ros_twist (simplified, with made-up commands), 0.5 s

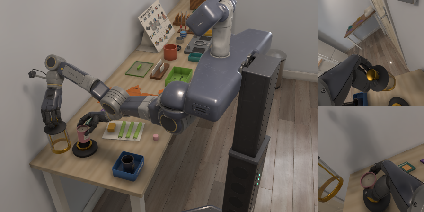R 631 151 913, 26 80 -54, 95 -30 0, 48, tips 15 15 124, 23 78 125, 6 78 125, -10 43 56, -22 41 51. L 628 298 1075, -1 0 -100, 40 -92 0, 32, tips 14 -23 124, 21 -70 126, 4 -70 126, -12 -62 122, -27 -64 109. Base. Camera -313 935 1882, 44 -68 -59, -85 -52 -4

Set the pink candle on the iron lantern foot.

right_twist: {linear: {x: 0.003, y: 0.015, z: -0.029}, angular: {x: -0.01, y: 0.00, z: 0.03}}
right_gripper: {position: 0.033}
right_thumb: {thumb_x: 0.000, thumb_y: 0.000, thumb_z: 0.000}
right_index: {index_x: 0.000, index_y: 0.000, index_z: 0.000}
right_middle: {middle_x: 0.000, middle_y: 0.000, middle_z: 0.000}
right_ring: {ring_x: 0.000, ring_y: 0.000, ring_z: 0.000}
right_little: {little_x: 0.000, little_y: 0.000, little_z: 0.000}
left_twist: {linear: {x: 0.000, y: 0.000, z: 0.000}, angular: {x: 0.00, y: 0.00, z: 0.00}}
left_gripper: {position: 0.016}
left_thumb: {thumb_x: 0.002, thumb_y: 0.002, thumb_z: 0.000}
left_index: {index_x: -0.002, index_y: -0.001, index_z: 0.000}
left_middle: {middle_x: 0.000, middle_y: 0.000, middle_z: 0.000}
left_ring: {ring_x: 0.000, ring_y: 0.000, ring_z: 0.000}
left_little: {little_x: 0.000, little_y: 0.000, little_z: 0.000}
cmd_vel: {linear: {x: 0.000, y: 0.000}, angular: {z: 0.000}}
